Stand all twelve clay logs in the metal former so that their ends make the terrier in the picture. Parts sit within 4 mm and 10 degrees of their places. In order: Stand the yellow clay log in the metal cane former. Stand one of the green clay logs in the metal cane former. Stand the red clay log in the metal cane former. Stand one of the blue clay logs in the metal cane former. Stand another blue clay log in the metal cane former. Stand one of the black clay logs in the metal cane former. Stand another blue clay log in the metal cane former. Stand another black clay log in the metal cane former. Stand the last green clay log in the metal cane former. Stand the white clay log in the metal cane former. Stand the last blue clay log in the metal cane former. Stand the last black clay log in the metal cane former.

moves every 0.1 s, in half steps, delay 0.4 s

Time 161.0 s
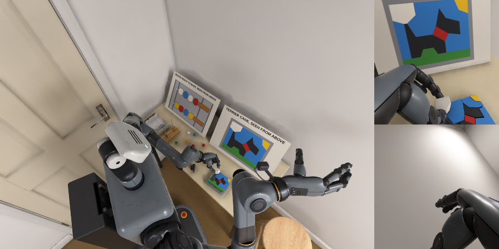C555 R582644314563513577577476441096t517487622i529606623m506607625r482607621e525727258 L516790376530586458439484422007t516471623i525439625m506455564r486457556e407723414

L500510500
L501510498
L500512497
L500512497
L501510498
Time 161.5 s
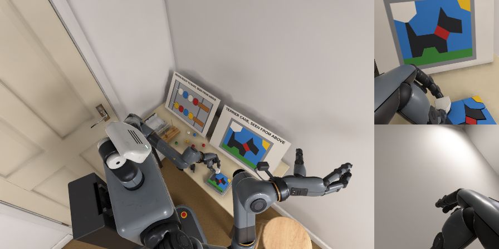C555 R582644314563513577577476441096t517487622i529606623m506607625r482607621e525727258 L516792376531586460441484421007t516471623i525439625m506455564r486457556e408724413

L502510497
L501510498
L500510500
L498512499
L498512499t504489498i499512496
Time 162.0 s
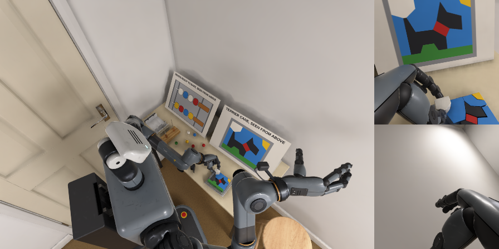C555 R582644314563513577577476441096t517487622i529606623m506607625r482607621e525727258 L516795376531586460441484421007t516471623i525439625m506455564r486457556e408726412

L500510500
L500510500
L500510500506500499500
L500508500510498500500e508508496
L500506500510498500500
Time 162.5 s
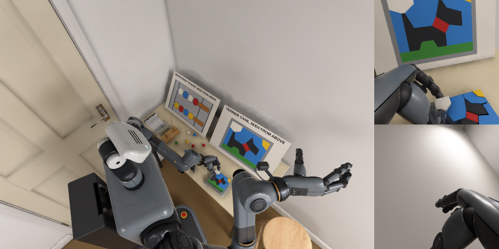C555 R582644314563513577577476441096t517487622i529606623m506607625r482607621e525727258 L516798375531586460441484421007t516471623i525439625m506455564r486457556e408727410

L500504500507500500500
L502504501
L502504501
L500500500
hold
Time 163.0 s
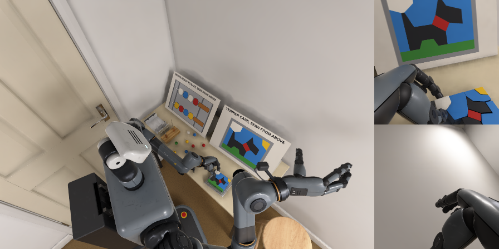C555 R582644314563513577577476441096t517487622i529606623m506607625r482607621e526727258 L516800376531588465442488419008t517472624i525440625m506455564r486457556e409729409

hold
hold
hold
hold
Lt501490497i499509497
